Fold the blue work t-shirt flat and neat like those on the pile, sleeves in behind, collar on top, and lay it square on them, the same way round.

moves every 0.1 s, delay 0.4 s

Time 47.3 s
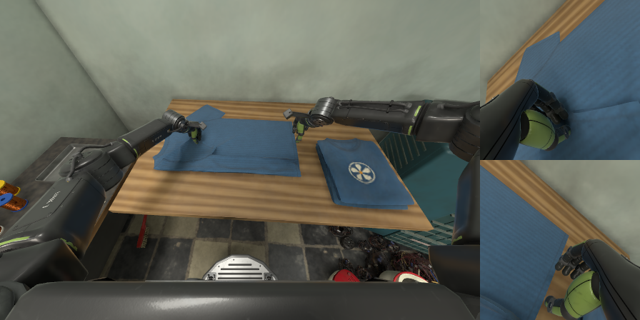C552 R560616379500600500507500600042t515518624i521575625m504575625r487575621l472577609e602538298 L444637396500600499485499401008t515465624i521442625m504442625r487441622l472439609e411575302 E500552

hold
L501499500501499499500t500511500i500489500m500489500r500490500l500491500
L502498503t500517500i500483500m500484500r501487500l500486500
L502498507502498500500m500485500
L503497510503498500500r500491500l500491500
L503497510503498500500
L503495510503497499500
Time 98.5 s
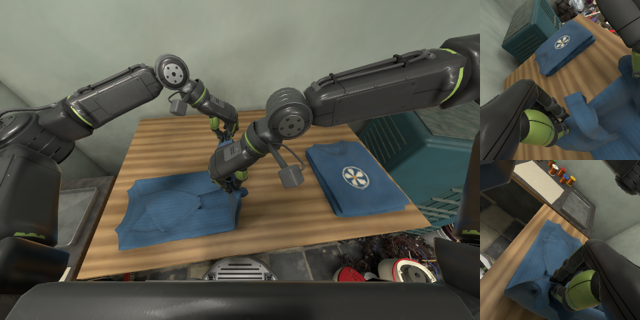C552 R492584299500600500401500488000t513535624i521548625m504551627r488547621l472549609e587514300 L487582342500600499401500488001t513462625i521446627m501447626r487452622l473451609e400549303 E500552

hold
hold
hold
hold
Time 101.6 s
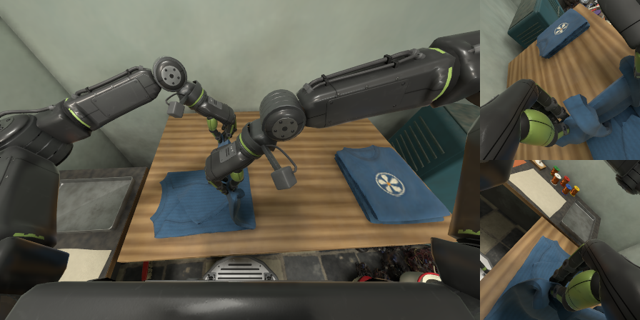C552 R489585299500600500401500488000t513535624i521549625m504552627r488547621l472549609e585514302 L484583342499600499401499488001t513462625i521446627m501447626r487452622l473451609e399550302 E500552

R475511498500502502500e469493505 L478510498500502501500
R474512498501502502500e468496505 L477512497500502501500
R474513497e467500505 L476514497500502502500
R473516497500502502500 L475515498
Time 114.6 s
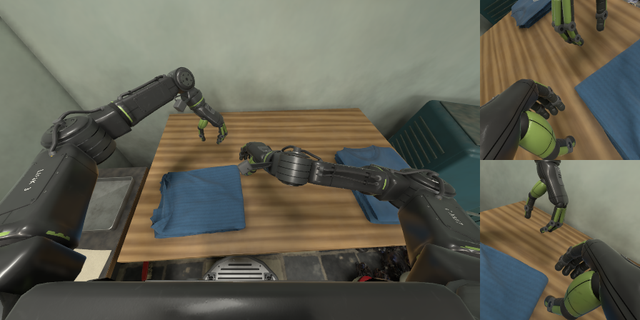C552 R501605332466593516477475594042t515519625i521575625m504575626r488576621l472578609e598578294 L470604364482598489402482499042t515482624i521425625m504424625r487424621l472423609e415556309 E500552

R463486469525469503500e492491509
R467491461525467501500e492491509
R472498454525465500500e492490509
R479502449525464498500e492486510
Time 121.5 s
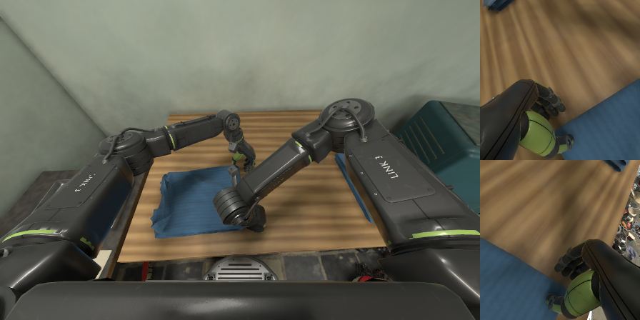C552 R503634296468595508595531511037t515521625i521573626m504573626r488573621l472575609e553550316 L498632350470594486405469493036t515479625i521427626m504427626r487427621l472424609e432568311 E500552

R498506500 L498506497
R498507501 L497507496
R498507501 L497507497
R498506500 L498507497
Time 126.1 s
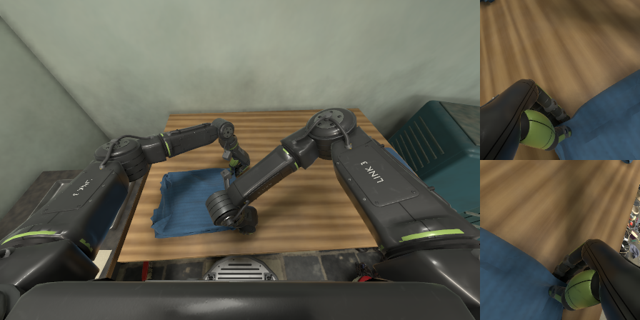C552 R497641298468594509595531511005t515534625i521554626m505553626r487549623l472549609e547555315 L493639349470594486405469493003t515467625i521449626m501449626r487452622l472451609e428572310 E500552

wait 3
R499497499 L498498499
R498492499 L497494500499500499500
R498488499 L497489500
R498484499501500499500 L497484500500500499500
R497481499 L497481500
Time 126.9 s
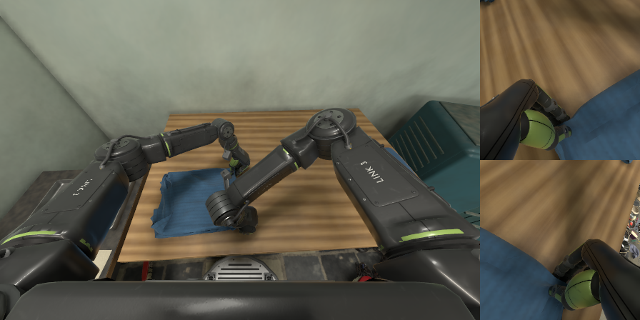C552 R497641298468594509595531511004t515534625i522554626m505554626r487549623l472549609e547555315 L493639349470594486405469493003t515467625i521449626m503449626r487451622l472451609e428572310 E500552

R497479499500500499500 L497479499500500499500
R497477500500500498500 L496477499500500498500
R496476500e499492500 L496475500
R496475499500500498500e501495501 L496474500500500498500
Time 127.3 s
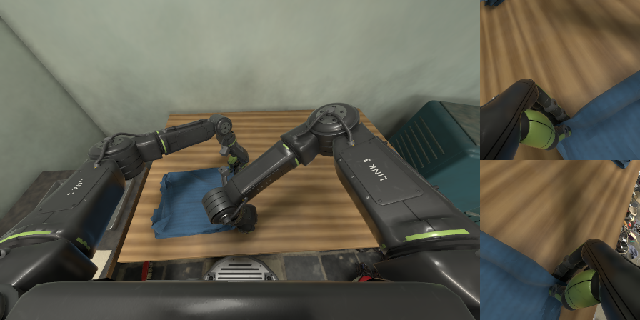C552 R496635297469595509595530511004t515535625i522554626m505553626r487549623l472549609e547552315 L492634349472595486405470493003t515466625i521449626m503449627r487452622l472451609e426570309 E500552

R497475499500500498500e501497501 L496474500
R497475499e499495500 L497474500500500499500e498494502
R496475499501500499500e499496500 L497475500500500499500e494489500
R497477499501500498500e498497500 L497477500500500498500e494486501
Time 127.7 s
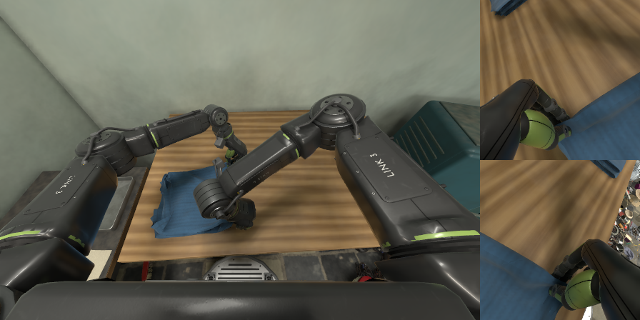C552 R495626298471595509596528511004t515535625i522554626m505553626r487549623l472549609e546547315 L490624349474595486404473493003t515466625i521449626m503449627r487452622l472451609e422566310 E500552

R497478499e499498500 L497477500
R497481500500500499500e499498500 L497480500500500499500e499493501
R498484500 L498483500e498496500
R499487499500500499500 L498487499500500499500e497496500
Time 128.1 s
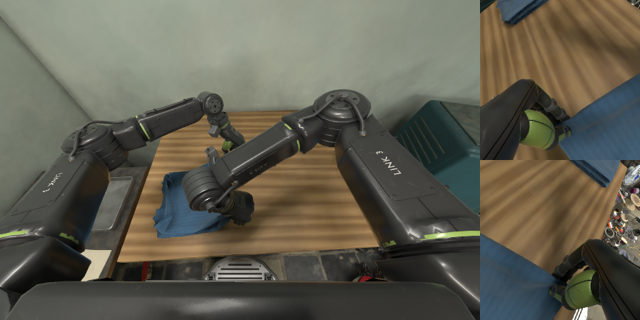C552 R493615298474596510596525511004t515535625i522554626m505553626r487549623l472549609e546545315 L489614349476596486403475493003t515466625i521449626m503448627r487452622l472451609e419562310 E500552

R499488498 L499488499
L500493499
R500497499
hold
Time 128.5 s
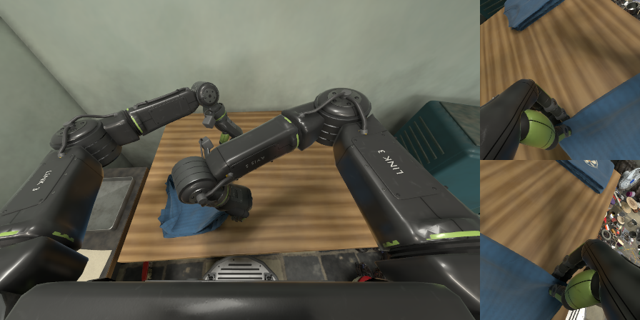C552 R492607298475596509597524511004t515535625i522554626m505553626r487549623l472549609e545544315 L487606349478596486403477493003t515466625i521448626m503448627r487452622l472451609e417558310 E500552

hold
hold
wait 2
R502500499 L502499499
hold
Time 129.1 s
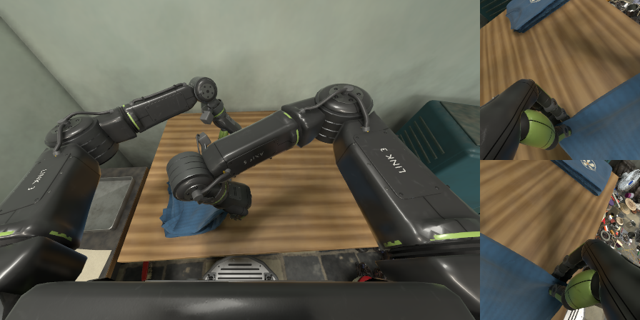C552 R491605298476597510597523511004t515535625i522554626m505553626r487549623l472549609e544542315 L487604349478597486403477493003t515466625i521448626m503448627r487452622l472451609e416556310 E500552

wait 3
R501498498 L500497499
R500493498 L500492499501499500500
R499487499500500499500 L500486499
R499484499 L499484500
R499484500501499499500 L499483500500500499500
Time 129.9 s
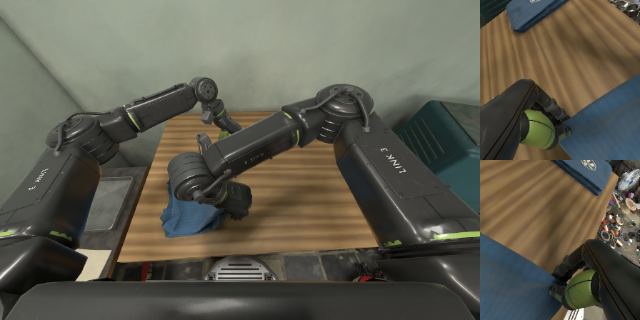C552 R491605298476597510597523511004t515535625i522554626m505553626r487549623l472549609e545542315 L487604349478597486403477493003t515466625i521448626m503448627r487452622l472451609e416556310 E500552

R499483500500498500500e501480498 L498483500500499499500
R500482500500498500500e500474496 L498482500
R500481500500498499500e500477496 L497480500500499500500
R500480499500498499500e500477495 L497479500500499499500
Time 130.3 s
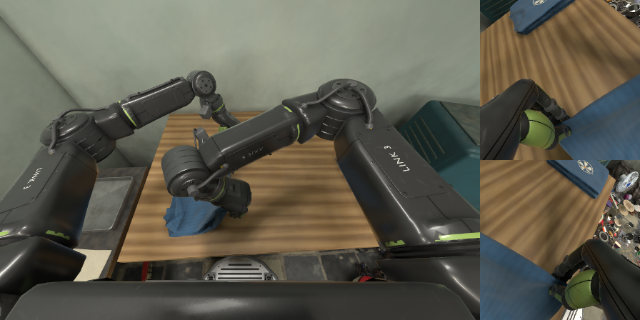C552 R491600298477597510597522511004t515535625i522554626m505553626r487549623l472549609e544540315 L487599350479597486403478492003t515466625i521448626m503448627r487452622l472451609e416554310 E500552

R500478500500498499500e501474494 L497478501500498499500
R501477500500497499500e503476494 L498477501500498499500
R502476501500497499500e503477493 L497476501500498499500
R502476502501497499500e503473490 L497476501501497499500
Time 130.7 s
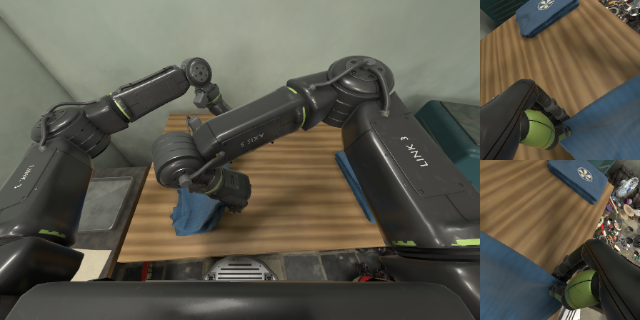C552 R490593299478597509597521514004t516535625i522554626m505553626r487549623l472549609e543531314 L485591350480597486403479491003t515466625i521448626m503448627r487452622l472451609e415551310 E500552

R502476502501497499500e503470488 L497475501501497499500m502516491
R503476501500496498500e504470486 L497475501500497499500
R504476502500496498500e505471486 L497475502500496498500
R505476503500496498500e506473485 L498476502500496498500
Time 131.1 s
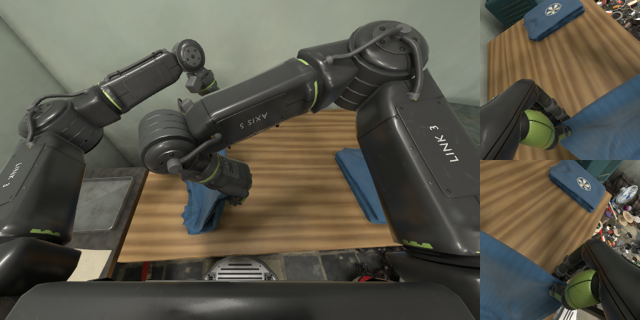C552 R490583300479597508596519518004t516535625i522554626m505553626r487549623l472549609e544520311 L484582351483597486403481488003t515466625i521448626m503448627r487452622l472451609e414547309 E500552

R506475504501495498500e507474484 L498475503501495498500
R508475504501494498500e509475483 L498476503501494498500
R510475504501494498500e511476483 L498475502501494498500
R511475505501493497500e512477482 L498474502501493498500
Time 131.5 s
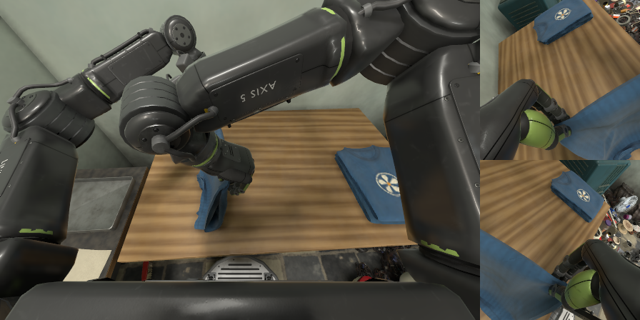C552 R491573301481598508596517523004t516535625i522554626m505553626r487549623l472549609e546507305 L482572352486598485403484482003t515466625i521448626m504448627r487452622l472451609e413543309 E500552

R512476506501492497500e513479481 L498475503501492497500
R513477507501491497500e514481481 L498477503501491497500
R514478508502491497500e514483481 L498478503501490497500
R514480508502491497500m500484491e514485483 L498480502502490497500
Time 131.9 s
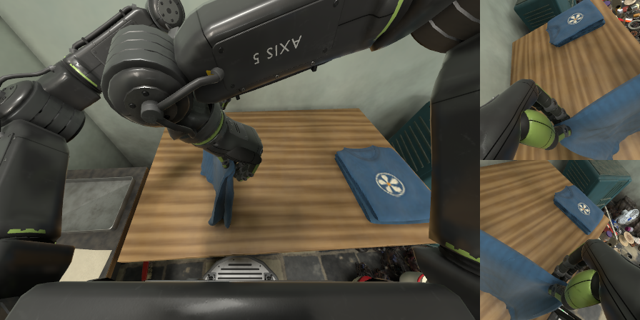C552 R495563303484598507594513532004t516535625i522554626m505553626r487549623l472549609e549496297 L481561353491598485404487474003t515466625i521448626m504448627r487452622l472451609e412538308 E500552

R515482509502490497500e515491489 L498482502502491497500
R514484509502490497500e516497494 L499484502502491497500
R515486510502490496500i497472486 L499486502502490497500
R515486510502490496500 L499487501502490497500
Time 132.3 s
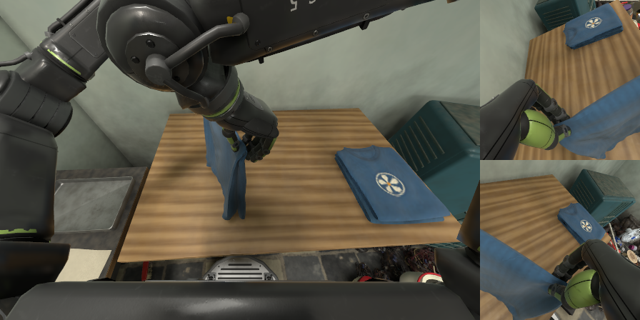C552 R500553307487599507589508544004t517535625i522555626m505553626r487549623l472549609e555487289 L480552355497599486408492461002t515466625i521448626m504448627r487452622l472451609e410534307 E500552

R515487510503491497500e517496492 L499487501502490497500
R515487511503490498500e517493486 L500487501502489497500
R516487511503490497500e518496489 L500487500503489497500
R516488511503490497500t504545473i497470485e519502495 L501488499503489497500
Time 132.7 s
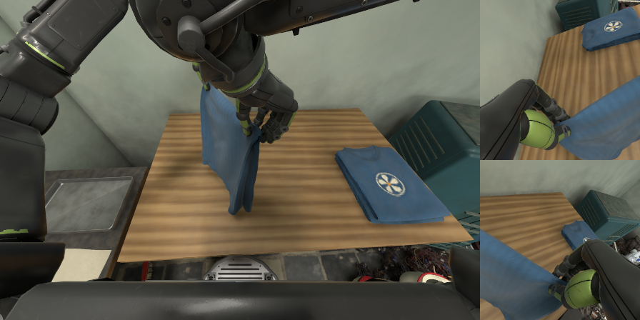C552 R506547312491599508582503558003t517536625i521556627m502553626r487548623l472549609e562485285 L479545356504599488415497448002t514466625i521448626m504448627r487452622l472451609e407531305 E500552

R516489512503490497500e520504498 L501489500503490498500
R516490513502490498500m503484492e521505498 L501490500503490498500
R516491513502490498500 L502490499503489497500
R515492512503491498500 L503492499503489497500
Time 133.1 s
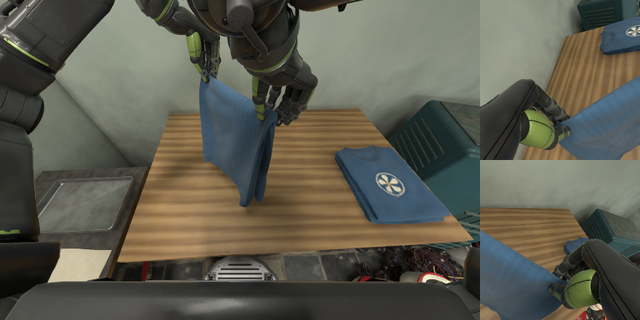C552 R512542317494599511572497569003t518537625i521556627m502553626r487548622l472549609e570483281 L479541357510599493424503435002t514465625i521448626m504448627r487451623l472451609e404529303 E500552

R514492512504491498500 L503492499503490498500
R514493512503491498500t503545473m504485492 L503493498503490498500
R514494512503491498500 L503494498503490499500
R513495512503491498500 L503495498503491499500e499491496
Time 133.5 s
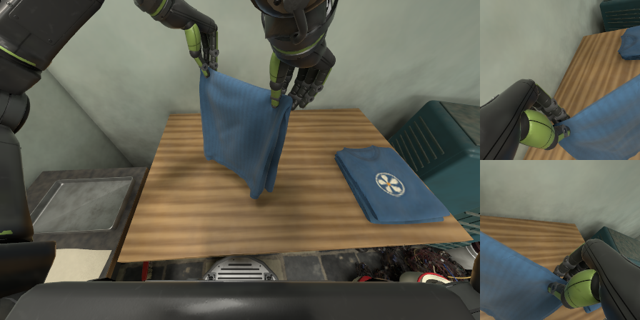C552 R519539324495599514561492579002t519537624i521556627m501552626r487548622l472549609e579485280 L480537357515599499435509424002t513465625i521448626m504447627r487451623l472451609e402527301 E500552

R512496511503492499500m503484491 L504495498503492498500e499493497
R511496510503492499500 L503495498503492498500
R510496510503493499500 L503496498502492499500
R509497509502494499500e513513502 L503497497502493499500
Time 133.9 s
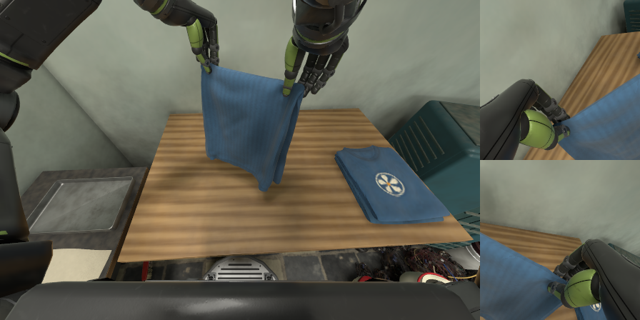C552 R525536330496598518549486586001t520538624i521556627m502552627r487547622l472549609e587489279 L481535357517598505447514416002t513465625i521448626m504447628r487451623l472451609e401525299 E500552

R508498508502494499500 L504498497502493499500
R508498508502494499500 L503499498502494500500
R507498507502495499500 L503498498502495500500
R505498505502496500500 L502498498502495499500
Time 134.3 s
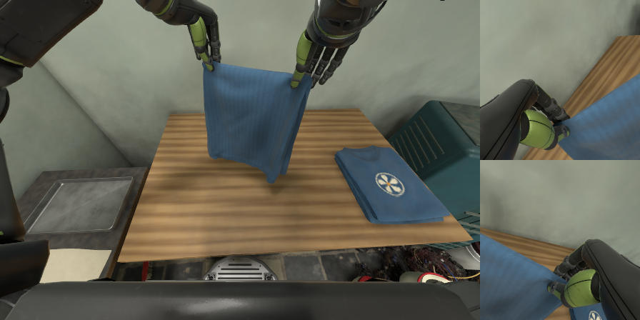C552 R529535335496598521539482590001t520538624i521557627m503552627r487547622l472549609e594493278 L482533357519598511458518411002t513465625i521448626m504447628r487451623l472451609e400523298 E500552

R503499502
hold
hold
hold
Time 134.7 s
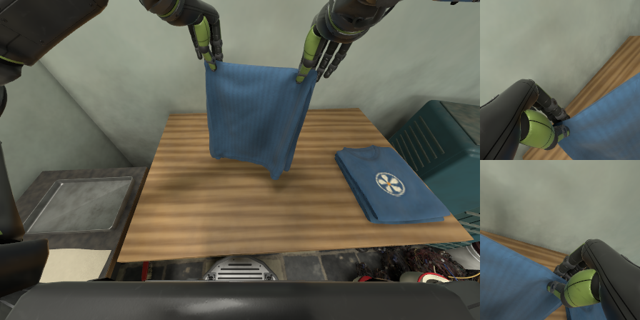C552 R532534339495597523531479593001t521538624i521557627m503552627r487547622l472549609e598497279 L484533357518597515466521408002t513465625i521448626m504447628r487451623l472451609e401521298 E500552

hold
hold
R499498499 L499499498
R498498499
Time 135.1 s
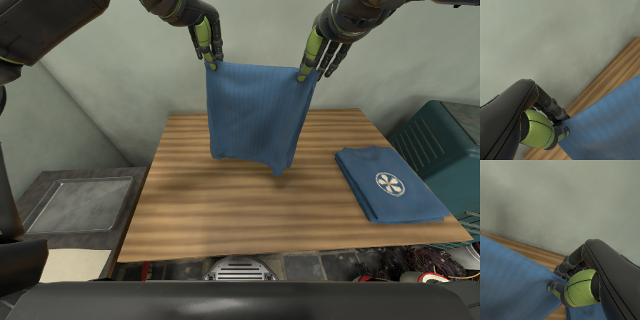C552 R533534339495597524530479593001t521538624i521557627m503552627r487547622l472549609e600498278 L484533357519597516467521408002t512465625i521448626m504447628r487451623l472451609e401521298 E500552

hold
hold
hold
hold
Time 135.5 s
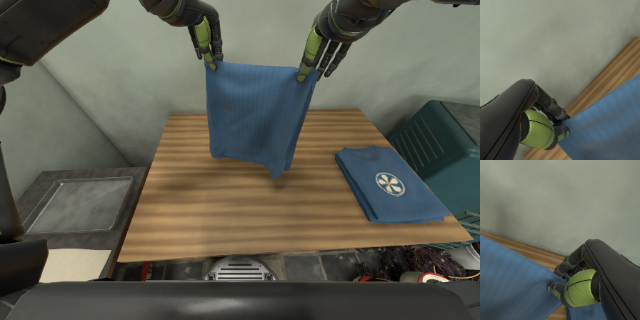C552 R532534340495597524530479593001t521538624i521557627m503552627r487547622l472549609e600498278 L484533357519597516467521408002t512465625i521448626m504447628r487451623l472451609e401521298 E500552

hold
hold
hold
hold
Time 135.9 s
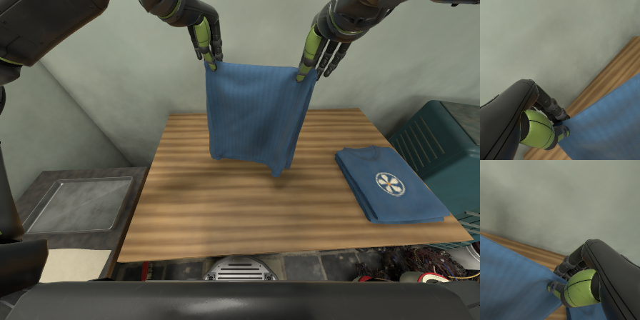C552 R532534340495597524530479593001t521538624i521557627m503552627r487547622l472549609e599498279 L484533357519597516467521408002t512465625i521448626m504447628r487451623l472451609e401521298 E500552

hold
hold
hold
hold
hold
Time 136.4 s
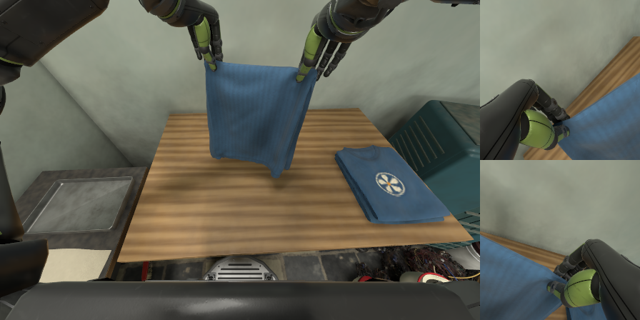C552 R532534340495597524530479593001t521538624i521557627m503552627r487547622l472549609e599498279 L484533357519597516467521408002t512465625i521448626m504447628r487451623l472451609e401521298 E500552

B501493495
B502483488
B503476483
R509500499 B502479486
L505498499500500501500
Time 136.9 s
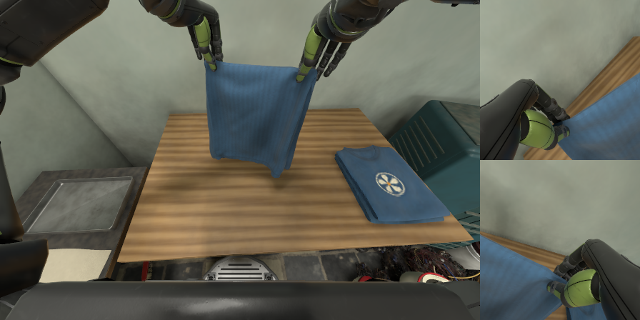C552 R532534340495597524530479593001t521538624i521557627m503552627r487547622l472549609e599498279 L484533357519597516467521408002t512465625i521448626m504447628r487451623l472451609e401521298 E500552

L495498498 B500498499
B500500500
B500499499
B501498498
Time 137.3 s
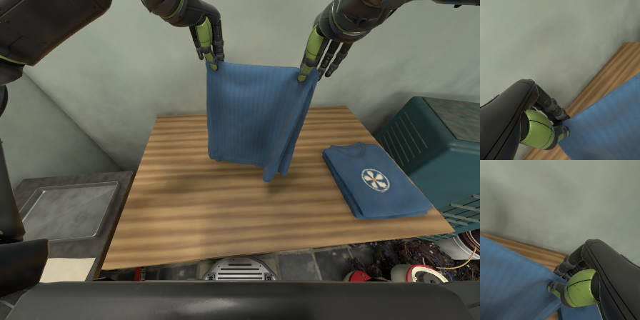C552 R533535339494597524531479593001t521538624i521557627m503552627r487547622l472549609e597498278 L484533357518597516467521408002t513465625i521448626m504447628r487451623l472451609e399521298 E500552

B501496496
B501494496
B501493496
B501493495
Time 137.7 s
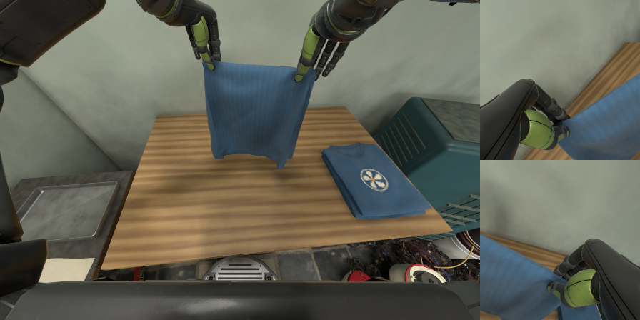C552 R532534339495597524530478593001t521538624i521557627m503552627r487547622l472549609e601497279 L483533357519597516468521408002t513465625i521448626m504447628r487451623l472451609e402521298 E500552

B501493495
B501492494
B501491494
B501491493
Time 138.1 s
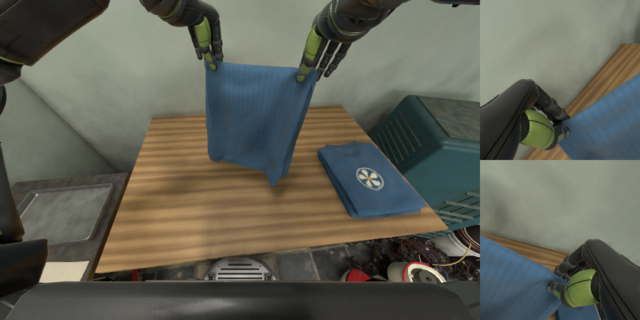C552 R532534339494597524530479593001t520538624i521557627m503552627r487547622l472549609e598498279 L484533357518597516467521408002t513465625i521448626m504447628r487451623l472451609e400521298 E500552

B501491494
B501490493
B501489493
B501489492
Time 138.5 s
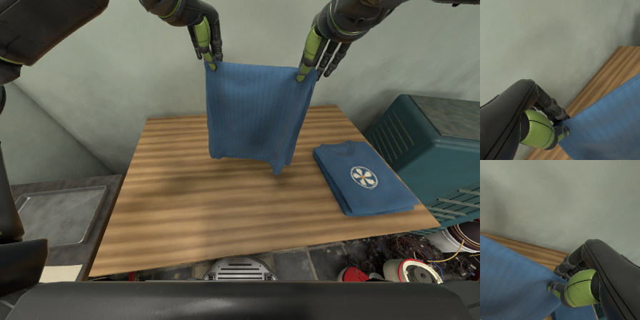C552 R532534339495597524530479593001t520538624i521557627m503552627r487547622l472549609e599498279 L484533357519597516467521408002t513465625i521448626m504447628r487451623l472451609e401521298 E500552

B501489492
B502489492
B502489493
B501490493
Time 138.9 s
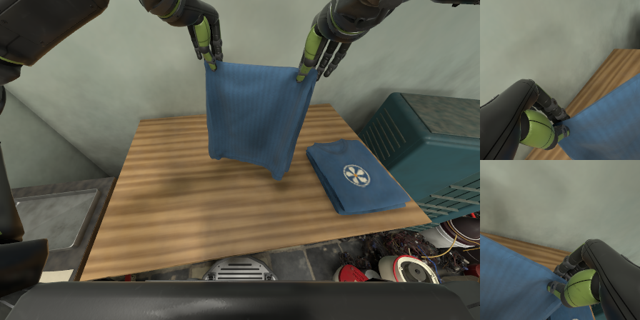C552 R532534339495597524530479593001t520538624i521557627m503552627r487547622l472549609e599498279 L484533357519597516467521408002t513465625i521448626m504447628r487451623l472451609e400521298 E500552

B501490493
B501490493
B501490493
B501491493
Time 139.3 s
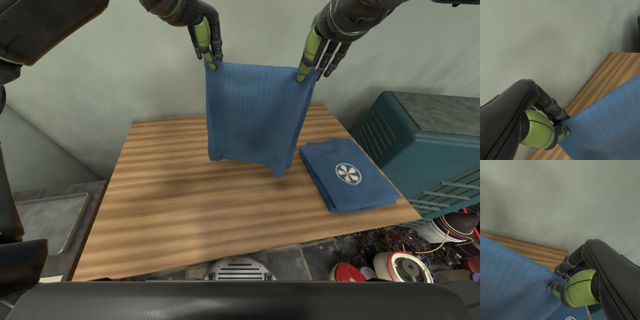C552 R532534339495597524530479593001t520538624i521557627m503552627r487547622l472549609e599498279 L484533357518597516467521408002t513465625i521448626m504447628r487451623l472451609e400521298 E500552

B501491494
B501491494
B501492495
B501493495
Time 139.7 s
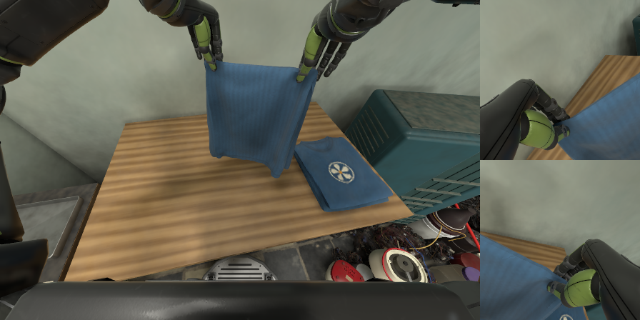C552 R532534339495597524530479593001t520538624i521557627m503552627r487547622l472549609e599498279 L484533357518597516467521408002t513465625i521448626m504447628r487451623l472451609e400521298 E500552

B501494495
B501495496
B501495497
B500496498
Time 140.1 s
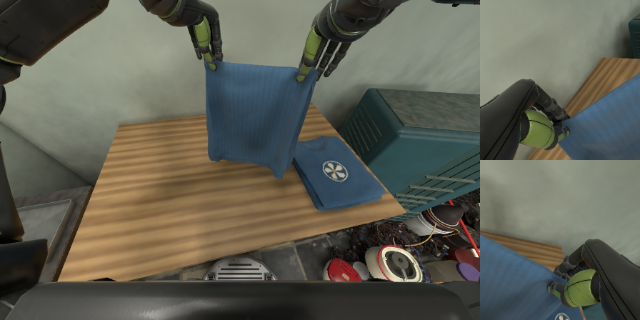C552 R532534339495597524530479593001t520538624i521557627m503552627r487547622l472549609e599498279 L484533357518597516467521408002t513465625i521448626m504447628r487451623l472451609e400521298 E500552

B500497498
hold
hold
hold
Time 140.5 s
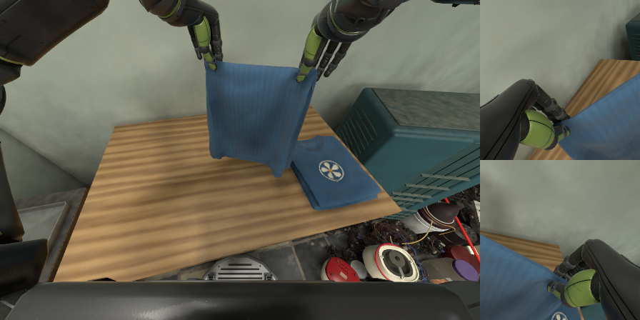C552 R532534339495597524530479593001t520538624i521557627m503552627r487547622l472549609e599498279 L484533357518597516467521408002t513465625i521448626m504447628r487451623l472451609e401521298 E500552

hold
hold
hold
hold
